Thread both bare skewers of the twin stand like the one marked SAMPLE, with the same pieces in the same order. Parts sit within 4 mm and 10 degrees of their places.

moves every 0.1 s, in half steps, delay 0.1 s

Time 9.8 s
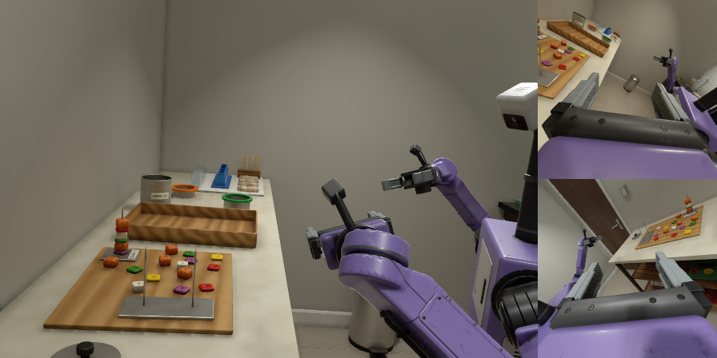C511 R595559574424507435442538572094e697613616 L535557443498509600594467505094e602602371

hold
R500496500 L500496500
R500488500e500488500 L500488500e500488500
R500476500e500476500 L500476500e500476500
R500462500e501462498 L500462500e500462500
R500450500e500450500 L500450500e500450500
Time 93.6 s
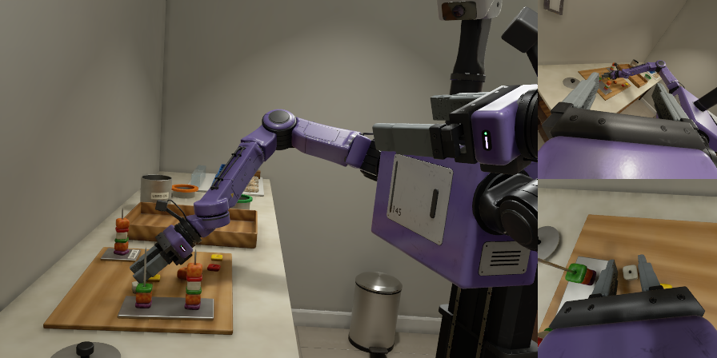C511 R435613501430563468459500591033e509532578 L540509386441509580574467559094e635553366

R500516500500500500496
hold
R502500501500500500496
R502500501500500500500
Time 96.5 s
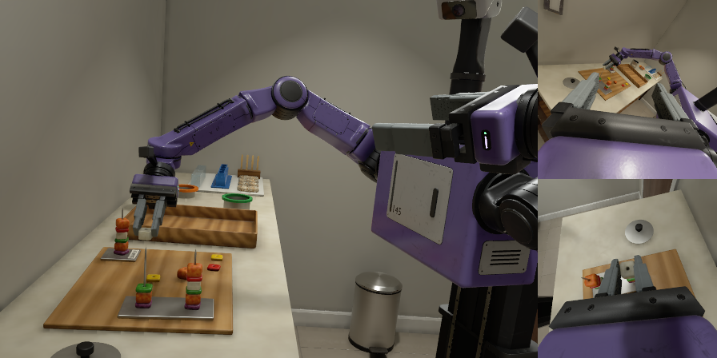C511 R445580481505564423400500493025e511510554 L539509386441509580574467559094e635553367

hold
hold
hold
hold
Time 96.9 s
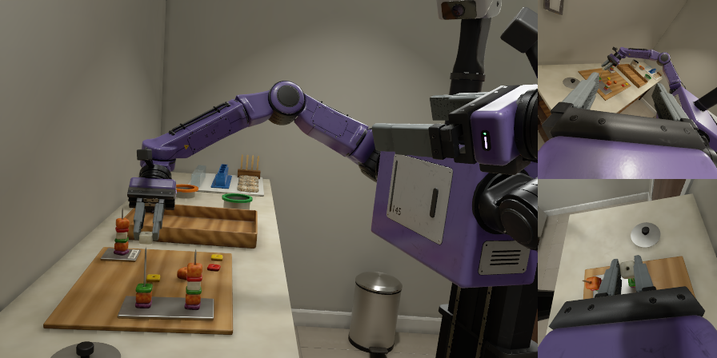C511 R445580479508563423401500490025e511511553 L540509386441509580574467559094e635553367

hold
R500502500
R500506500
R500514500
R500520500
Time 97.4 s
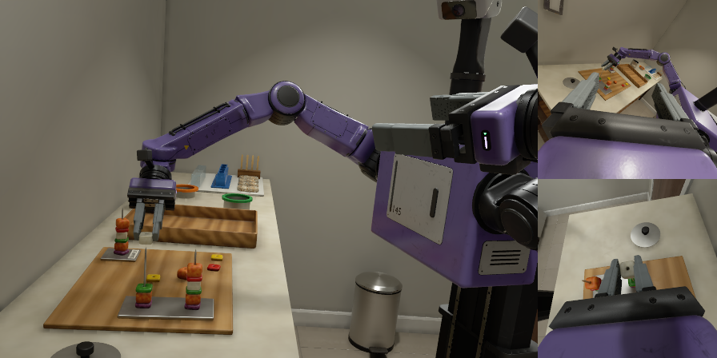C511 R445581479508563423401500490025e511511553 L540509386441509580574467559094e635553367

R500526500
R500530500
R500544500
R500558500
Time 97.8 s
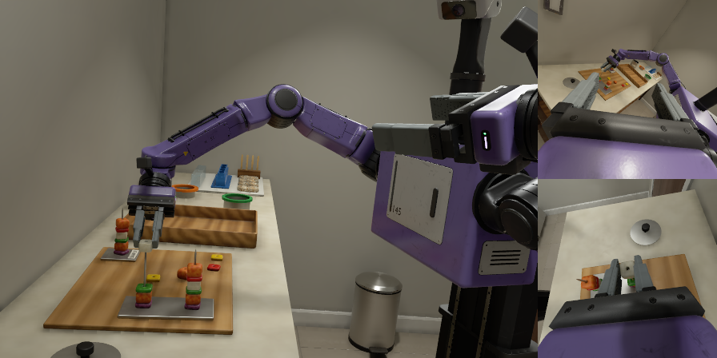C511 R445586479508563423401500490025e509514553 L539509386441509580574467559094e635553367

R500574500
R500578500
R500572500
R500560500
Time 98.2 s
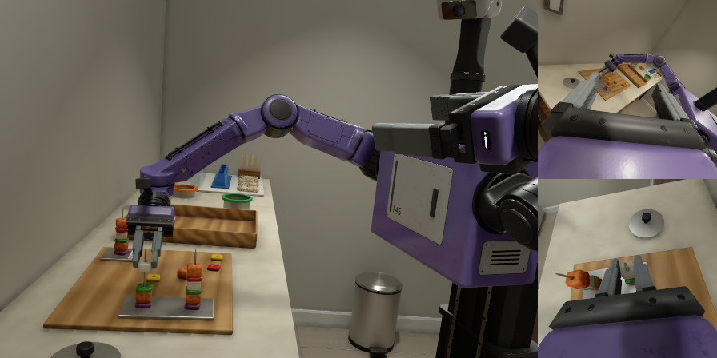C511 R445600479508563423401500490025e507521552 L539509386441509580574467559094e635553367

R502540501
R502524501502500501515
hold
hold
